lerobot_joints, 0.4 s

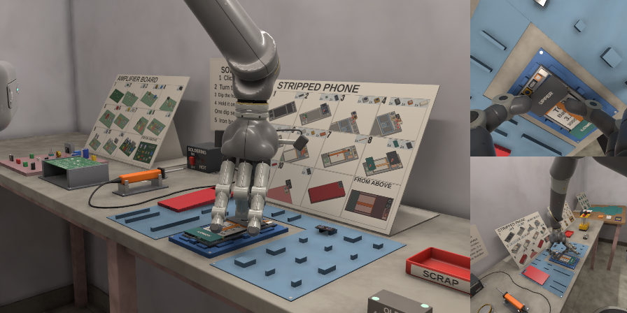R joints -47 55 -37 108 41 45 87, 536 144 33, -4 -1 -100, -53 -85 3, 44, tips 0 -35 158, 30 123 158, 0 33 160, -30 122 159. Torso joints 831. Base. Camera 204 -671 308, 35 92 -19, 94 -35 0
{"j1.pos": -46.8, "j2.pos": 54.8, "j3.pos": -36.9, "j4.pos": 108.5, "j5.pos": 40.9, "j6.pos": 44.9, "j7.pos": 86.7, "grip.pos": 29, "thumb_x.pos": 0.0, "thumb_y.pos": -34.9, "thumb_z.pos": 157.6, "index_x.pos": 30.3, "index_y.pos": 123.2, "index_z.pos": 158.3, "middle_x.pos": 0.0, "middle_y.pos": 32.8, "middle_z.pos": 160.1, "ring_x.pos": -30.3, "ring_y.pos": 122.1, "ring_z.pos": 159.4, "t1.pos": 830.8, "forward.pos": 0.0, "left.pos": 0.0, "turn_left.pos": 0.0}

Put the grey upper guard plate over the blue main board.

{"j1.pos": -39.4, "j2.pos": 50.5, "j3.pos": -26.8, "j4.pos": 108.9, "j5.pos": 30.4, "j6.pos": 37.7, "j7.pos": 54.9, "grip.pos": 29, "thumb_x.pos": 0.0, "thumb_y.pos": -35.2, "thumb_z.pos": 157.6, "index_x.pos": 30.3, "index_y.pos": 125.9, "index_z.pos": 155.7, "middle_x.pos": 0.0, "middle_y.pos": 32.5, "middle_z.pos": 160.3, "ring_x.pos": -30.3, "ring_y.pos": 125.9, "ring_z.pos": 155.5, "t1.pos": 830.8, "forward.pos": 0.0, "left.pos": 0.0, "turn_left.pos": 0.0}
